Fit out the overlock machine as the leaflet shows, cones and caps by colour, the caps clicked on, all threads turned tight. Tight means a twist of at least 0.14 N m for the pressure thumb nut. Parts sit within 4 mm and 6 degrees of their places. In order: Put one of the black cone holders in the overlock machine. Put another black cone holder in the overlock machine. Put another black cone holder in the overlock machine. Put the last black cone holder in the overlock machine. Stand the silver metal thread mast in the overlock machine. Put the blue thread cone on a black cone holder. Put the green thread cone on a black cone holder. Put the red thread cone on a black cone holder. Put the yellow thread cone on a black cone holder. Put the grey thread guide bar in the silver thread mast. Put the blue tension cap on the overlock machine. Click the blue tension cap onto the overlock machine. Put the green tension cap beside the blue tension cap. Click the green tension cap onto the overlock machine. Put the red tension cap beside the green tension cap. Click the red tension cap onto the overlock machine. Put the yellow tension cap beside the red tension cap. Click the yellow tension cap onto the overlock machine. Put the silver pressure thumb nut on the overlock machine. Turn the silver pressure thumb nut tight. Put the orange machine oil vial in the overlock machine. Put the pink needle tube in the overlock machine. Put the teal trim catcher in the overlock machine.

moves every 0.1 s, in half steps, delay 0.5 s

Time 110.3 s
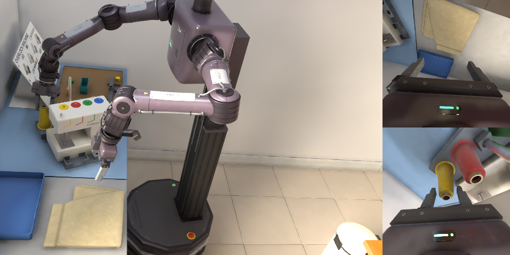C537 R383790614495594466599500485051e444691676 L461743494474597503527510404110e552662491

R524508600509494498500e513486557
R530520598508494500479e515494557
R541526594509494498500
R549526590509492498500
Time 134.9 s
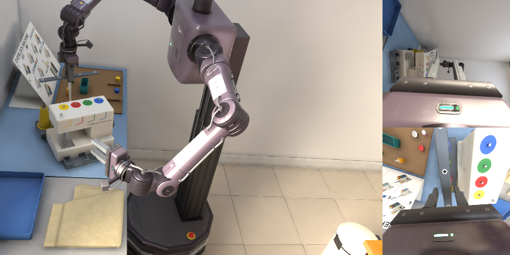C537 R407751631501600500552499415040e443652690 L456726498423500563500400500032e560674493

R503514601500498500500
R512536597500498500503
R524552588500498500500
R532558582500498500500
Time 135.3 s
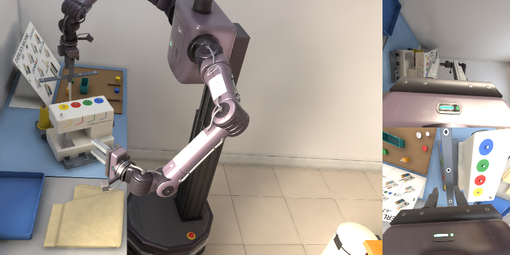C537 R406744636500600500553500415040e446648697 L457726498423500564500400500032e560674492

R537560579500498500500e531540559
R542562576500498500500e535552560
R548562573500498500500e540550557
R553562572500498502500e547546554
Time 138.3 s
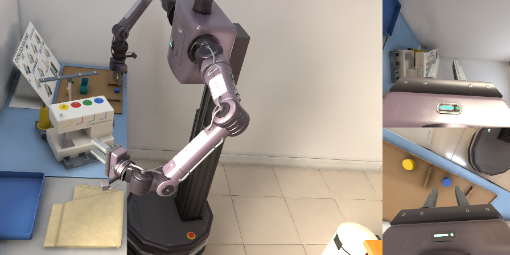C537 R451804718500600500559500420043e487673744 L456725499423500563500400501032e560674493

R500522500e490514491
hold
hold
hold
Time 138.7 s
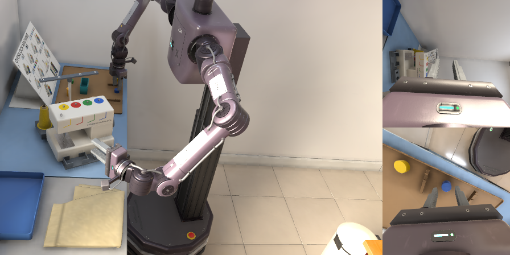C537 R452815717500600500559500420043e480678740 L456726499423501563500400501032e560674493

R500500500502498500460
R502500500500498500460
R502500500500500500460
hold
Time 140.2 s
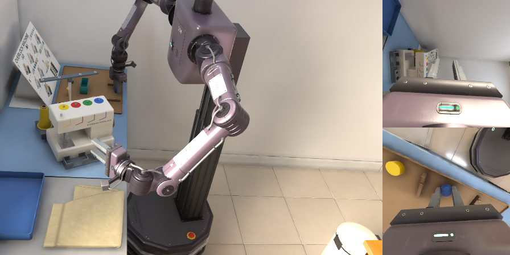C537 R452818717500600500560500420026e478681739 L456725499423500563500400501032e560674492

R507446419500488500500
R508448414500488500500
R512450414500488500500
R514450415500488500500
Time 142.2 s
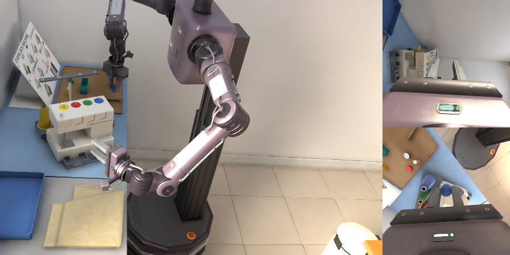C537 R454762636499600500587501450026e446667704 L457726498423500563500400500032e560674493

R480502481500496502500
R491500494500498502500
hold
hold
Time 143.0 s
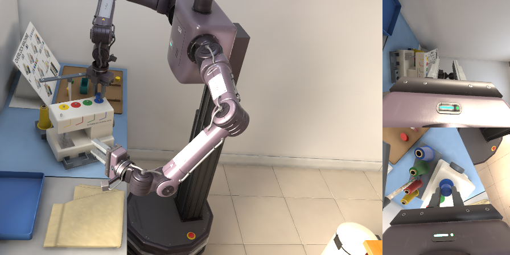C537 R442760618500600500592500460026e441662685 L457726498423500564500400500032e560674492

R501500504
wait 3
R503500503
R503506503
R503510503500500498500
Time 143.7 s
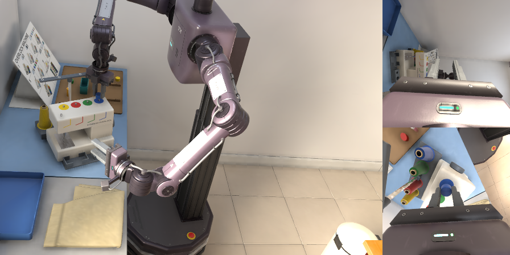C537 R442761618500600500592500460026e441662686 L457726498423500563500400500032e560674492

R503510503
R503508503
R501508502
R501508502
R501506502
R501506502
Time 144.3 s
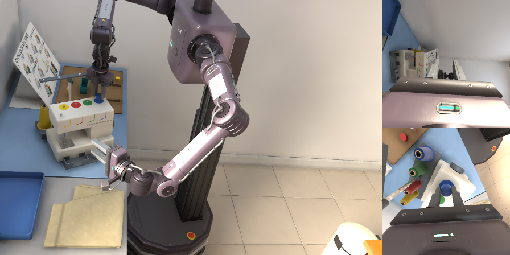C537 R442762618501600500592500460026e441663685 L457726498423500563500400500032e560674492

hold
hold
hold
hold
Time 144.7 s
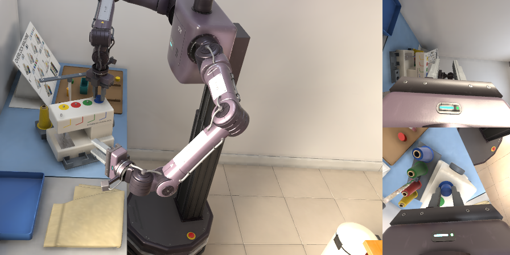C537 R442764618501600500592500460026e441664685 L457726498423500563500400500032e560674492

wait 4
R501504502
R501510502502500500500
R501514502
R501516502
hold
R501516504
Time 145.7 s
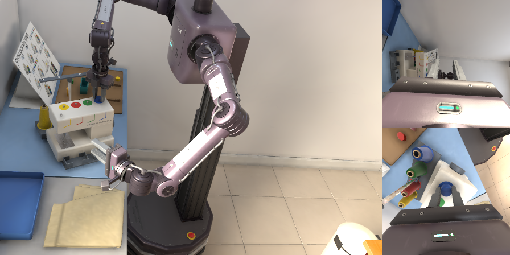C537 R442765618500600500592500460026e441665685 L457726498423500563500400500032e560674492

hold
hold
R501506504
R501500504500500500510
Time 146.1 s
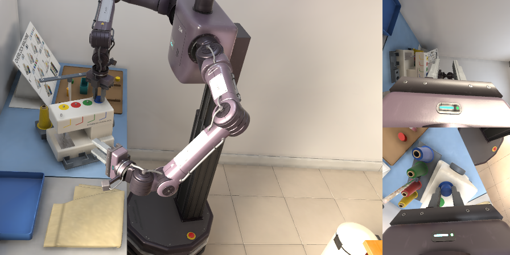C537 R442765618500600501592501460027e441665684 L457725499423500564500400501032e559674492

R501500504500500502508
hold
R503500503
hold
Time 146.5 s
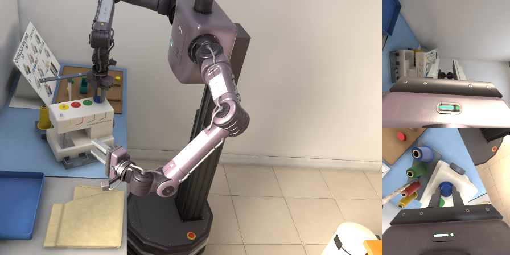C537 R442765618500600501592500460026e441665684 L457726498423500563500400500032e559674492

hold
R501496502
R501484502
R501472504
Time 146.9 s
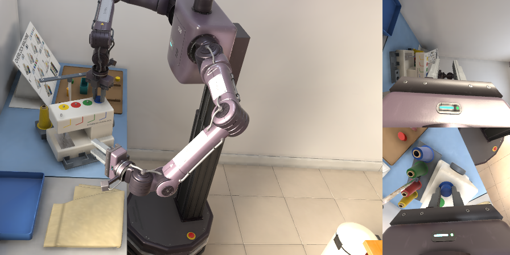C537 R442765618500600501592501460027e441665684 L456726498423500563500400500032e560674492

R501474504
R501482502
R501490502
R501496502
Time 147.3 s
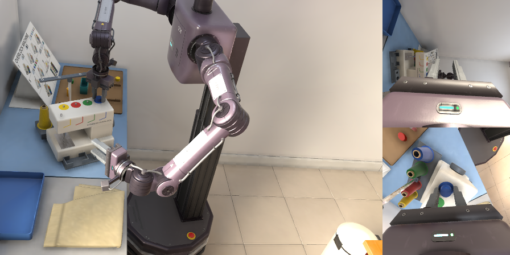C537 R442765618500600501592501460034e441665684 L457726498423500563500400500032e560674492

hold
R501498502500500500474
hold
hold
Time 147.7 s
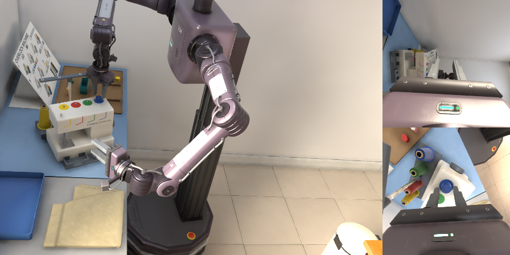C537 R442760618499600501592501460034e441663685 L457726498423500564500400500032e560674492

R501500502
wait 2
R501502502
R501508502
R503516503
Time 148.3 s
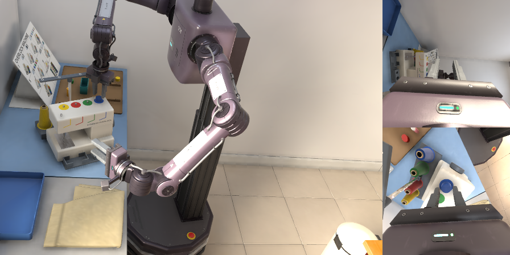C537 R442760618500600501592501460025e441663685 L457726498423500564500400500032e560674492

R503518503
R501516504
R501522504
R501526504
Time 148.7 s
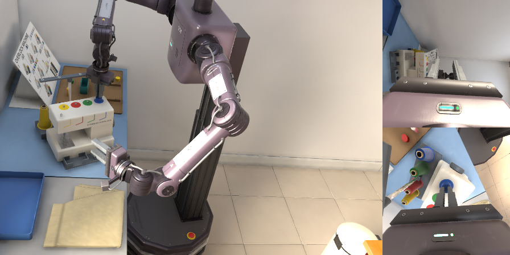C537 R442761618500600501592501460007e441663685 L457726498423500563500400500032e560674492

R501528504500500498500
hold
hold
hold
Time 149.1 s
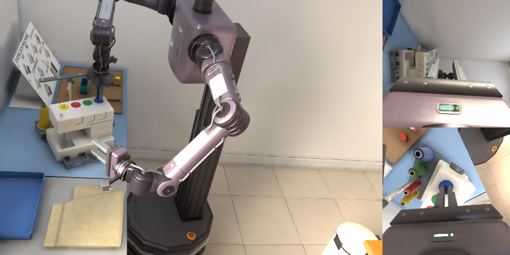C537 R443762618499600501592501460007e441664685 L457725499423500564500400501032e560674492

R501508504
R498484508e501486502
R490450524498508501500e509454525
R484420543497514503500e517432551
R477418560495520503500e526436564
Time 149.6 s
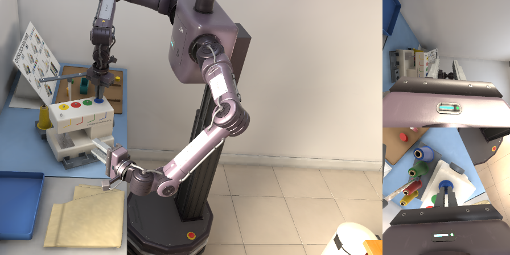C537 R443762618500600501592501460007e441664685 L457725499423500563500400501032e559674492

R468432573495524503500e532448573
R460454583495528503500e536474581
R453472587495532503500e538496581
R452488591495534503500e541510578
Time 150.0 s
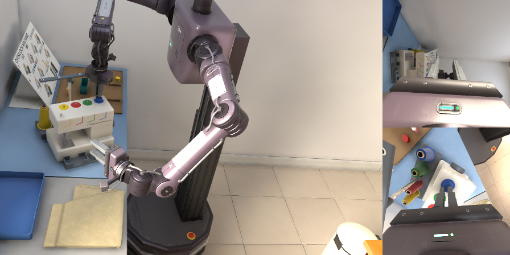C537 R441758619500600500591500458007e442660688 L456726498423500563500400500032e560674492

R451500593495532503535e542520574
R454514592497532505500e540524565
R456528588497532505500e535528551
R460546583497528505500e530528540
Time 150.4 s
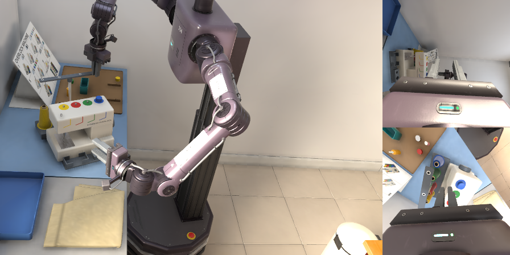C537 R434743634497600497582501442007e449649705 L457725499423500564500400501032e560673492

R461560577497526505500
R462566573499526506500
R464566574499526506500e514538518
R464566572497524505500
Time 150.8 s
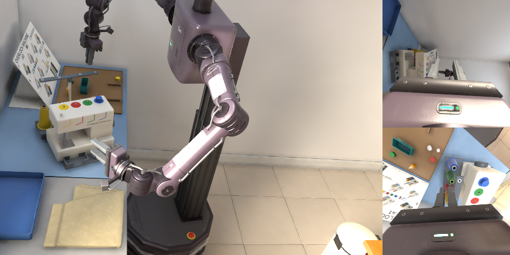C537 R423743654493600494565500424007e459653722 L456725499423500564500400501032e560674492

R464566574497524505500
R464564574499526506500
R464564572499526506500e498528500
R463566571499526506500e497528495
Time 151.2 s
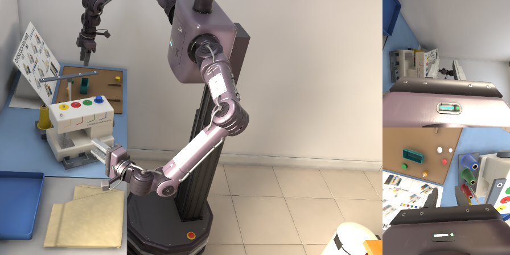C537 R414755672488599494547500412042e465659730 L457725499423500563500400501032e559674492

R464566572499524506500
R464564572501524506500
R464564572501526506500
R463564571498526508500
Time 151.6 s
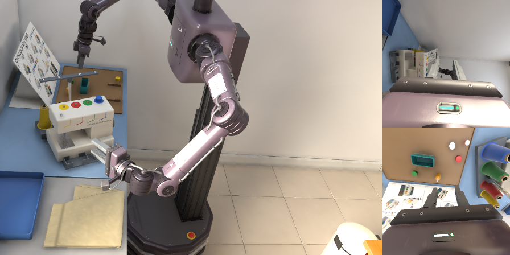C537 R406770688484599495529500404042e468666733 L457725499423500563500400501032e559673492

R465562568499524506500
R472554559501520504500
R479542546501516504500
R486528534501512504500
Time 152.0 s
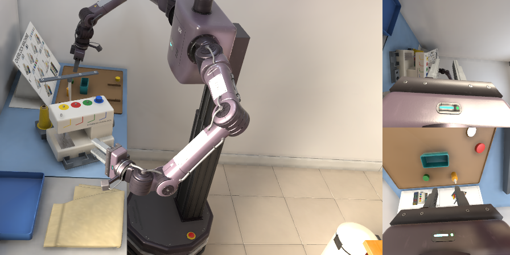C537 R398785704480598498510500401042e466672731 L456725499423500563500400501032e560674493

R491516522501508504500
R496508509
hold
R502498500
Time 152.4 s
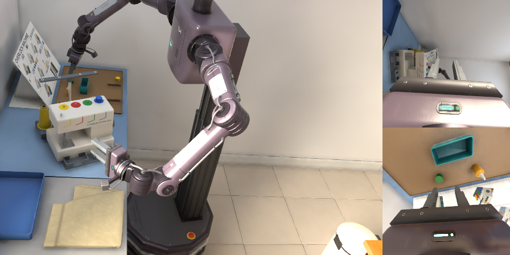C537 R390799719476597502492500400042e462680726 L456725499423501563500400501032e560674493

hold
hold
hold
R502498499
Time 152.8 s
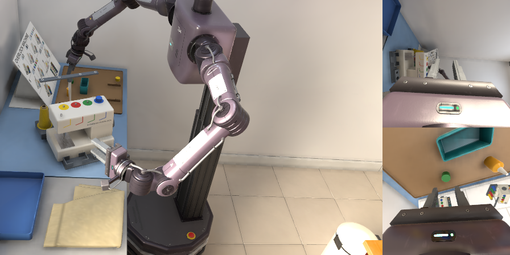C537 R387803724474596504486500401042e461684724 L456725499423500563500400501032e560674493

hold
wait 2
R502510500
R504524501498500500500e487516478
R504540499
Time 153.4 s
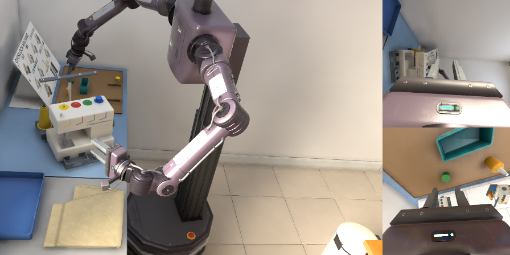C537 R387803724474596504486500401042e461684724 L456725499423500563500400501032e560674493

R504548501500502498500
R504544501
R502534500
R504522501
R504510501
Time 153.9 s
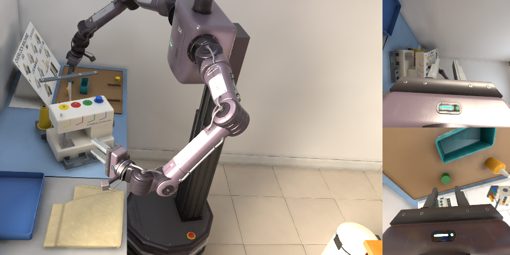C537 R387806724474597504486500401042e460685722 L457725499423500564500400501032e560674492

R502502500
hold
hold
R502498500500500502460
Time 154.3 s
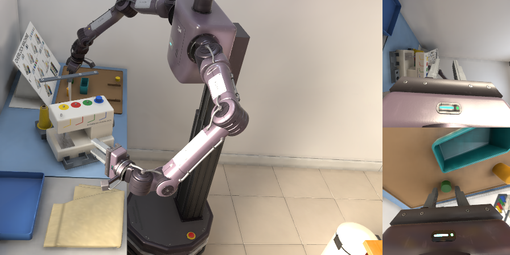C537 R388817724475597504485500401042e458694715 L456726499423500563500400501032e560674492

R502498500500500502460
R503498503500500500460
hold
R502498500500500500461
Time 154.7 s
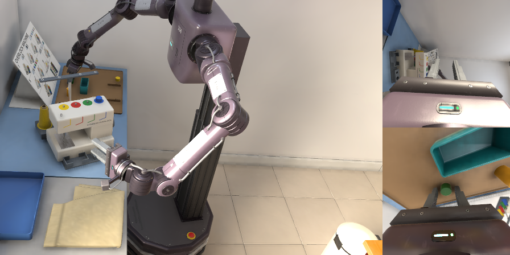C537 R388817724475597504485500401042e458695714 L457725499423500563500400501032e560674492

hold
hold
hold
hold
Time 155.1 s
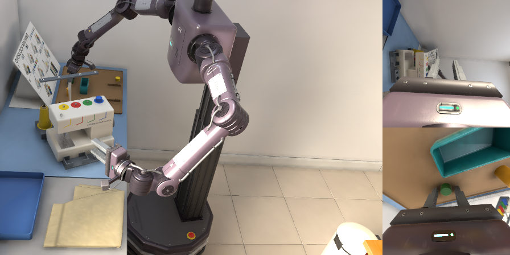C537 R388817724474597504485500401038e458695715 L456725499423500563500400501032e560674492

hold
R502484500
R503466497500498500500
R508444483500494500500
R517430465498490500500
R523426448498486500500e515442539
R528428435500482500500e513446530
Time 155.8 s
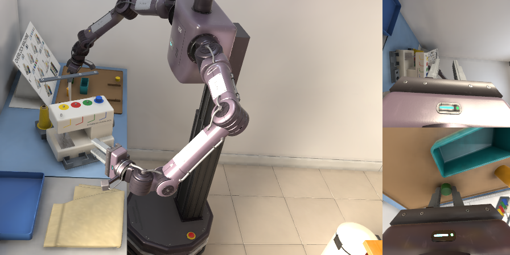C537 R388817724475597504485500401026e458694716 L456725499423500563500400501032e560674492

R529430429500480500500
R530432427500480500500
R530432427500480498500
R529430429500480498500
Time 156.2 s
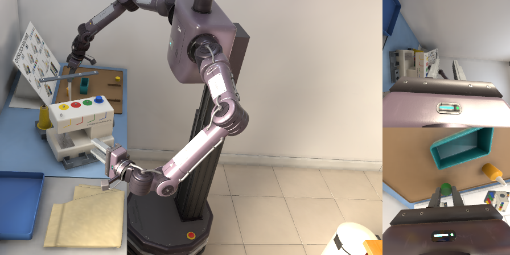C537 R390804718474597502490500400026e461681725 L456725499423500564500400501032e560674492

R529430429498480500500
R529432429498482500500
R529430429500482500500e496478499
R529430429500480500500
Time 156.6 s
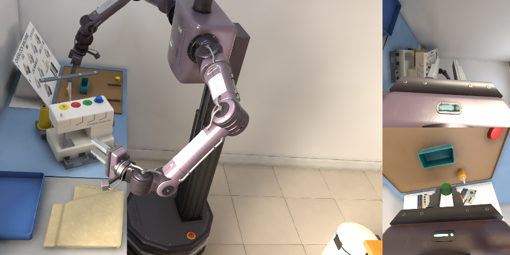C537 R395791704474596499503500400026e465674730 L457726499423500564500400501032e559674492

R529432429500480500500
R529432429500482498500
R529430429500482498500
R529432429500480500500
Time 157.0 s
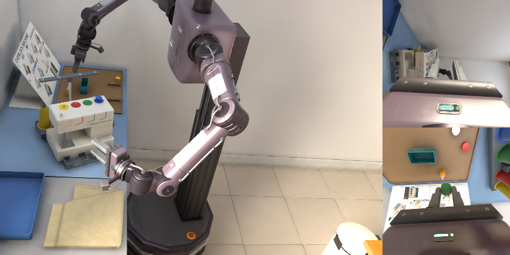C537 R401775688475597495518500402026e469670733 L456725499423500564500400501032e559674492

R530432427498480500500e473474473
R532436425498480500500e471472468
R535450420500478500500e465472459
R537464414500476500500
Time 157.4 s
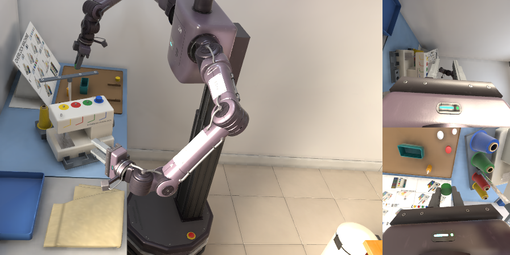C537 R407760672475597492533500405026e467666732 L456725499423500563500400501032e559674492

R538478408500474500500
R539494406500474500500
R538512410498476500500
R536528416498478500500e461502431
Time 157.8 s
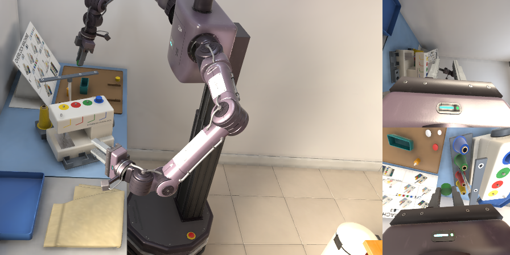C537 R414744653477597487548500413026e461659725 L457726499423500563500400501032e559674492

R532550427498480500500e465512432
R527566439500482500500e469528439
R522562452498486500500e477532449
R517552463498490501500e483526457
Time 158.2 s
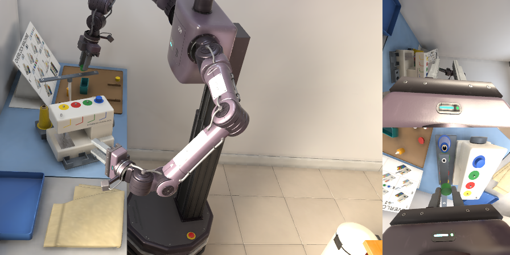C537 R421740635480597484563501422026e453657716 L457726498423500563500400501032e560674492

R512536476500492502500
R510522486500494500500
R505510495
hold
